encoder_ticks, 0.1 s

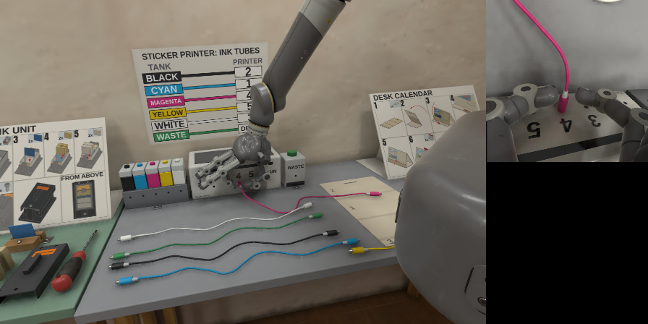R joints 43 60 27 95 -21 26 -85, 652 -157 42, 24 22 -95, 43 85 30, 20, tips 0 -23 158, 30 124 158, 0 20 160, -30 124 157. Torso joints 833. Base. Camera 122 332 405, 67 -64 -36, -71 -71 -6
2535,2726,2357,3130,1809,2348,1076,20,0,-23,158,30,124,158,0,20,160,-30,124,157,833,0,0,2048

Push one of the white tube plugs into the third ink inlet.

2533,2720,2357,3135,1807,2350,1074,19,0,-22,158,30,123,158,0,21,160,-30,124,157,834,0,0,2048
